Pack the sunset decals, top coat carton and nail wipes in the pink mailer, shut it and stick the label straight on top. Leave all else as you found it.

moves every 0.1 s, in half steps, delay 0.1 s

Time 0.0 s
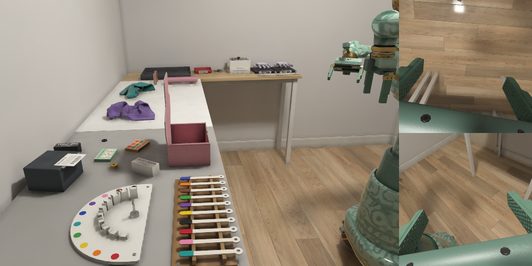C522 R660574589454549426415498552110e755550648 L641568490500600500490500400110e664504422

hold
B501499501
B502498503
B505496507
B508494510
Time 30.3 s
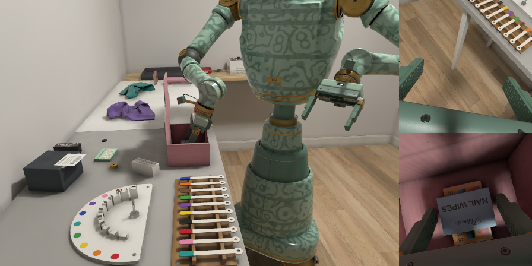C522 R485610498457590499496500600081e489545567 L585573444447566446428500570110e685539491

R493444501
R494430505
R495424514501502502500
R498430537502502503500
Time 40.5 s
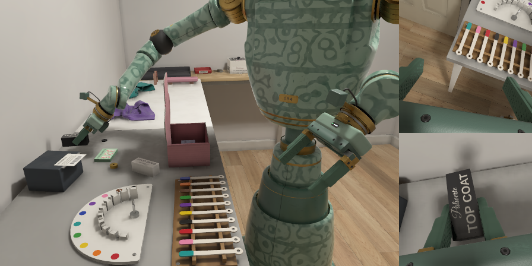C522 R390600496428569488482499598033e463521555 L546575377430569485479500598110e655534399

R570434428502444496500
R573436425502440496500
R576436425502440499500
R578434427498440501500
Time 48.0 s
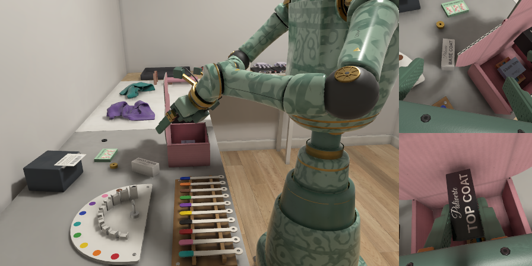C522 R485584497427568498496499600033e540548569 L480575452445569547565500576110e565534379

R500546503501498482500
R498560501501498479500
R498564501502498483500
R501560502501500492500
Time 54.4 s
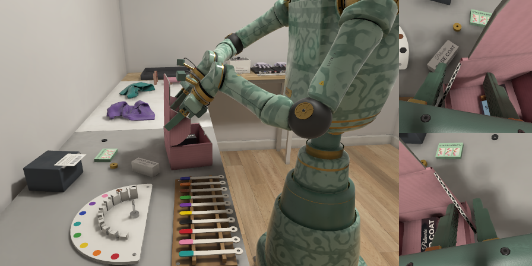C522 R472579516429570488483500599022e537535589 L475582469428570505507500600048e561558414

R504500495500538503500 L501500504501460502495
R505500496499534508495 L505502504501464507500
R509502498499526516500 L507502502499474516495
R513504500498516524496 L514504502498484524500
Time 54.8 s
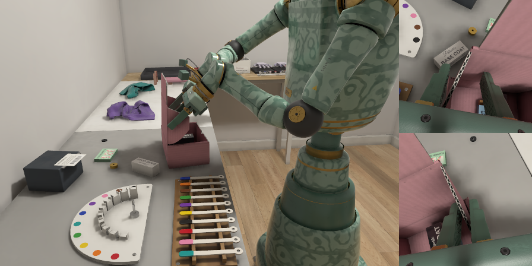C522 R472580515426567505508501600013e538541580 L476582470427567487482499598038e563561425

R517504499499508531500 L517506502499492531495
R520506500497502535497 L520508502500496536500
R522508498497500538500 L521510501498498537495
R520510500498498537497 L521510501497500538500
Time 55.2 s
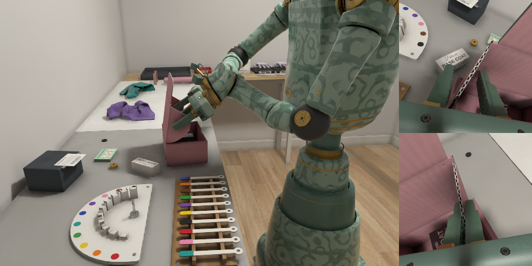C522 R475581516415552509513504599003e541546580 L478583470416552483477496597033e567563423

R518510501501496537500 L518510501495504536495
R517510502504494535500 L516510501494506535500
R516512501507490532505 L513512500492512532495
R514518502511486527500 L512512499490516526500
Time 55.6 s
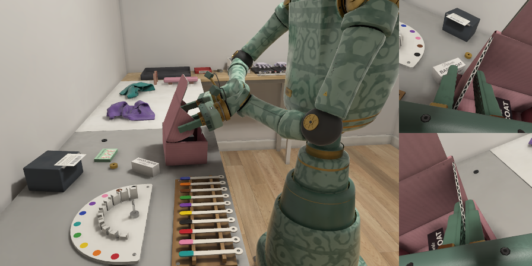C522 R479582516404529506509508599003e546549581 L482585470405528483481493598023e572564418

R513522500510486520500 L508512501491514517495
R510516500507488512500 L506506501493508511500
R509516498506494505500 L502502503496504505495
hold
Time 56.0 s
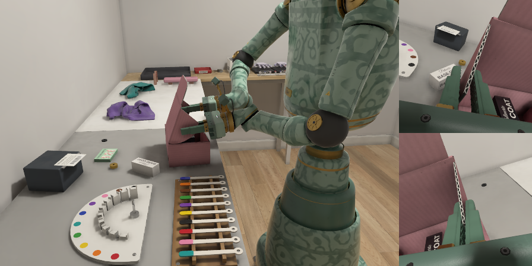C522 R480582516401511499499504600003e546549583 L484586470401513491491498600011e572563413

L500502503500500500497
hold
L500502503500500500497
hold
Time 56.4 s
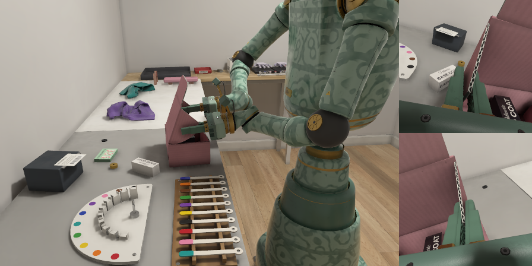C522 R480582516401510499499503600003e546549583 L484586470401512493492498600007e572563413

hold
R506514498502498493500 L496500498502494496500
R503508498504500489500 L495498496504494492500
R498502497505500484500 L492494496505496486500
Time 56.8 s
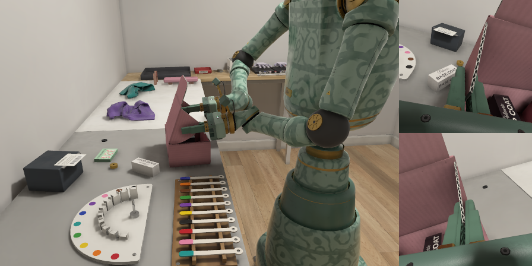C522 R480582516401512498499503600003e546549583 L484586470401513494493499600004e572563413

R490494500503500478500 L489490496505498481500
R483490501503500475500e479476509 L489488496506500478505
R483488501504502476490e478476504 L489488496506500478508
R484490502506502478500 L491490495505500481500
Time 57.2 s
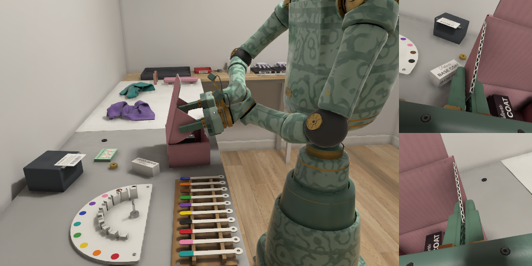C522 R478581515403524498498502600002e544546585 L483585470404526493492498600004e571562412

R487490503505502481510 L492490496505500481510
R491494505505502484508 L495492494503498485506
R492496503503500488500 L496496495503498488500
R492498503502498486503 L496496498500498487504
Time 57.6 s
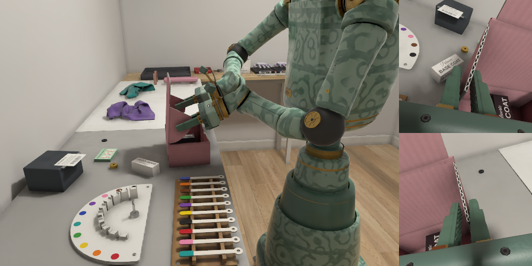C522 R475579516408538500499499600010e540542585 L481584469409540493491496600010e569561411

R490500503502496480500 L496496498501496484500
R487504503502492473500 L493494501502492476500
R484506502501490469500 L491494502501490472500
R484504502501490469500 L491494502499490470500
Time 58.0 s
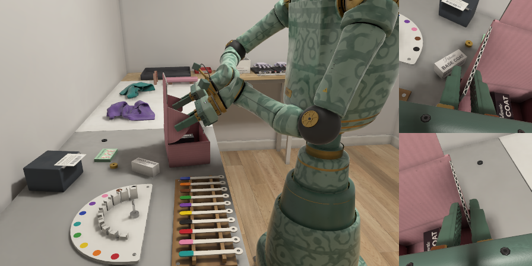C522 R473579516413550497496498600013e538538587 L480583468414551491488496599014e567561414

R486504501501490469500 L491494502501490472500
R487504500502492476500 L491494502502492476500
R484502499501496482497 L491496502499494483496
R488500497 L492498499498496491500
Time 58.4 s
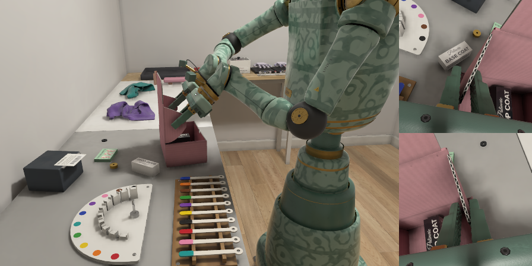C522 R470580517427567492488499599013e533530588 L477582469428568486480499598014e562561424

R492498496500500497496 L491498502500498497497
R498498494500502500497 L495498504500496500500
R499498493500504500500 L498498507500496500497
R499498496500506500497 L499498506500496500500
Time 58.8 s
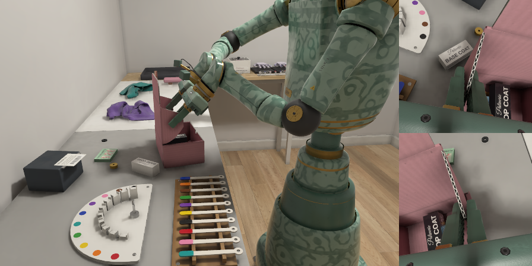C522 R468580515429570492489500599006e532530587 L476582469430570484478500598003e561561426

R500500497
L500498497501496502500
hold
L500498497501498502505
